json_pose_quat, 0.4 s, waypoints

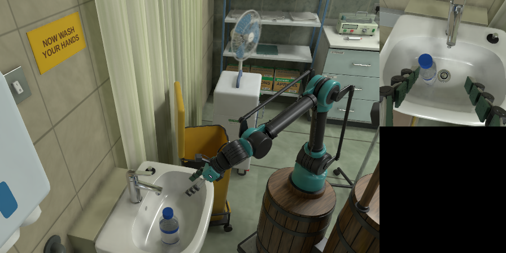R 329 668 1084, 46 47 -75, 64 -77 -9, 85. Camera -337 1123 1937, 67 -47 -57, -58 -81 -2
{"arm": {"position": [0.329, 0.668, 1.084], "rotation": [0.158, -0.886, -0.303, -0.315], "gripper": 0.085}}

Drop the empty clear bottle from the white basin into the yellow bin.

{"arm": {"position": [0.297, 0.727, 1.044], "rotation": [0.136, -0.863, -0.356, -0.331]}}
